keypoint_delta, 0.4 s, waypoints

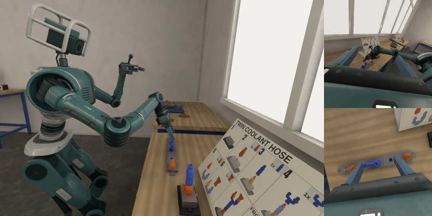R 67 325 750, 45 89 -2, -4 -1 -100, 86. L -177 -6 1035, 56 7 -83, -83 -4 -56, 110. Base. Camera 455, 1 24 97, 100 -3 0

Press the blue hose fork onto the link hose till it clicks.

R494514532501500501501501501 L500500500
